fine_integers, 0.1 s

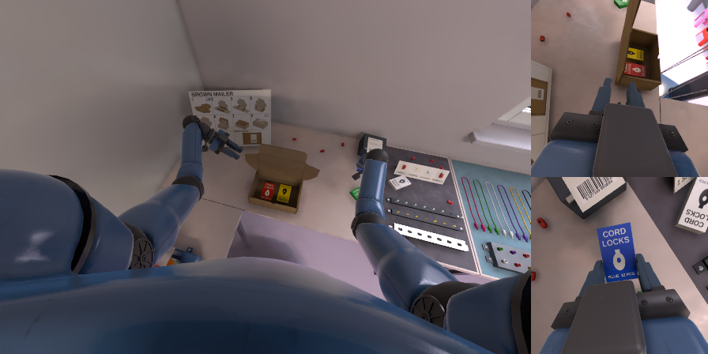R 682 -404 69, 40 -25 -88, -53 -85 0, 57. L 587 221 180, -9 -82 -57, -100 9 3, 30. Base. Camera 98 10 851, 50 8 -86, 17 -99 0
68151,-40375,6913,28142,-8003,7007,5738,58694,22134,18012,15556,-16835,7860,3031,0,0,0

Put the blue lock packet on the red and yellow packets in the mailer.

64787,-36504,7572,28537,-7061,7119,5642,58634,22193,18092,15551,-16838,7871,3031,-5,4,3
